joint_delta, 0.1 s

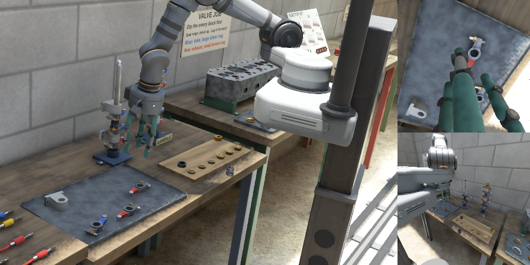R joints 43 -84 58 99 -22 22 90, 498 138 142, 11 -2 -99, -63 -78 -5, 56. Torso joints 838. Base. Camera -172 1478 812, 31 -87 -37, -92 -38 12

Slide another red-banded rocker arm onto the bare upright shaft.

R452551563471594478415500
